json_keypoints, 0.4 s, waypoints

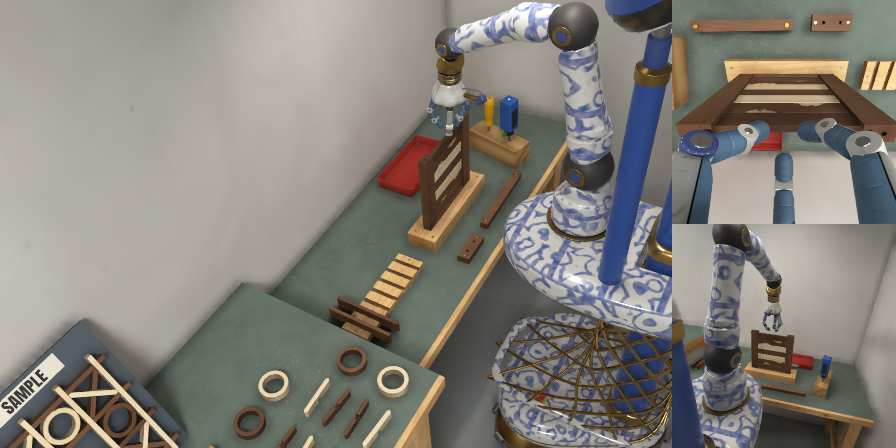R 449 -61 328, 6 -1 -100, 51 86 2, 29, tips 0 -23 146, 20 11 145, -19 11 146. Base. Camera -239 1207 1395, 49 -53 -69, -82 -55 -15
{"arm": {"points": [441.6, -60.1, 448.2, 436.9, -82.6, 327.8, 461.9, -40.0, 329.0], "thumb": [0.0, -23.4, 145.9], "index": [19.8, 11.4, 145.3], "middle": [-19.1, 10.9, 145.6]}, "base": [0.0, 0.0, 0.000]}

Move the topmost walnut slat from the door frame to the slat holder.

{"arm": {"points": [446.3, -55.4, 426.5, 442.5, -77.7, 306.1, 467.6, -34.7, 307.6], "thumb": [0.0, -22.7, 146.0], "index": [19.7, 11.8, 146.2], "middle": [-20.0, 12.0, 146.5]}, "base": [0.1, 0.1, 0.000]}
